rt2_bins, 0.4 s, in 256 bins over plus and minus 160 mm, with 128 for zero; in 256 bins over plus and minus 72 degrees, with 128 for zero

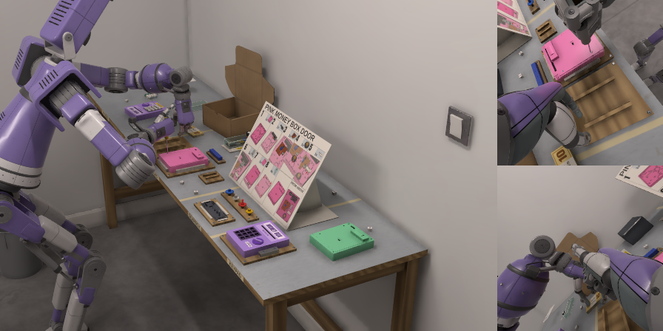R 449 14 159, 29 96 0, 95 -29 10, 0, tips 66 95 80, 23 44 59, 6 42 51, -12 42 48. L 530 81 68, -5 57 -82, -8 82 57, 18, tips 15 -24 124, 15 -70 125, 7 -43 74, -10 -40 66. Base. Camera -324 -2287 1122, 40 81 -44, 90 -44 0

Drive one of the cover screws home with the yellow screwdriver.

0 158 109 127 128 128 62 255 128 128 128 128 128 128 128 128 128 128 128 128 128 128 128 128 128 128 207 128 128 128 128 128 128 128 128 128 128 128 128 128 128 128
